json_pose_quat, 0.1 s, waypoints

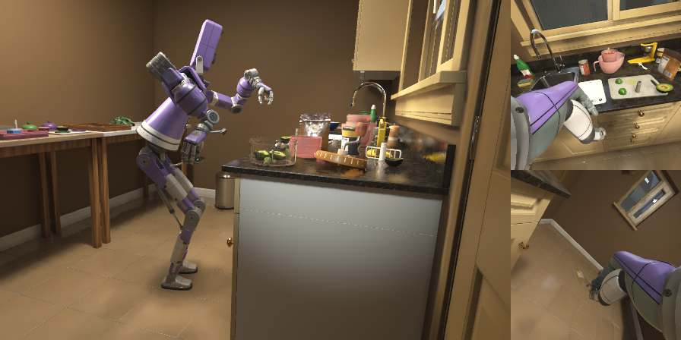R 171 -603 859, -22 -15 -96, -26 -94 21, 0, tips 15 40 124, 21 50 126, 4 49 125, -13 46 121. L 490 109 1111, -5 -42 -91, -99 12 -1, 15, tips 15 -26 124, 15 -68 125, 6 -43 74, -10 -40 66. Base. Camera 417 -1944 1099, 1 98 -19, 100 -1 4
{"right": {"position": [0.171, -0.603, 0.859], "rotation": [0.091, 0.981, -0.140, -0.100], "gripper": 0.000, "thumb": [0.015, 0.040, 0.124], "index": [0.021, 0.050, 0.126], "middle": [0.004, 0.049, 0.125], "ring": [-0.013, 0.046, 0.121]}, "left": {"position": [0.490, 0.109, 1.111], "rotation": [0.160, 0.646, -0.732, 0.145], "gripper": 0.015, "thumb": [0.015, -0.026, 0.124], "index": [0.015, -0.068, 0.125], "middle": [0.006, -0.043, 0.074], "ring": [-0.010, -0.040, 0.066]}, "base": [0.000, 0.000, 0.000]}

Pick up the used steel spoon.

{"right": {"position": [0.171, -0.603, 0.879], "rotation": [0.091, 0.981, -0.141, -0.100], "thumb": [0.015, 0.044, 0.123], "index": [0.020, 0.047, 0.124], "middle": [0.005, 0.047, 0.125]}, "left": {"rotation": [0.157, 0.646, -0.732, 0.149], "middle": [0.006, -0.043, 0.075]}}
